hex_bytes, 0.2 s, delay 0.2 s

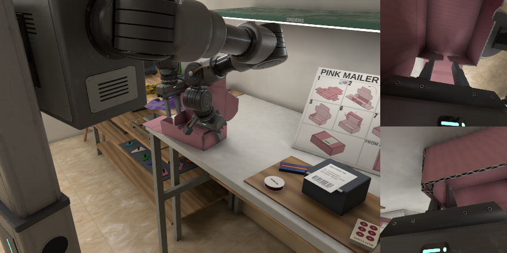R 92 498 975, 36 85 40, -73 -1 68, 12. L -75 454 1111, 8 99 -7, -71 1 -70, 43. Base. Camera 526, -1 42 91, 100 2 0

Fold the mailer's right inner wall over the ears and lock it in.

7F87F07F2800800800FF88008008008008008009A7800800804
